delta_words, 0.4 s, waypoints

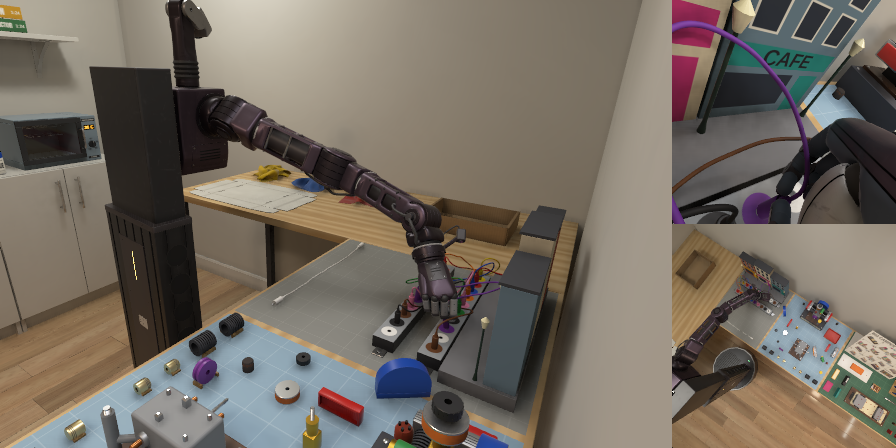R 227 441 676, 18 98 1, 4 0 -100, 0, tips 14 28 89, 16 45 90, 6 37 53, -8 36 47, -18 35 43. Base. Camera 490, 1 35 94, 100 -3 0

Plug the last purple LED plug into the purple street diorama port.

R right 3 up 4 away 2 tipaway 0 open 8t501496502i499510501m500498508r500499505l500499505 B500500500
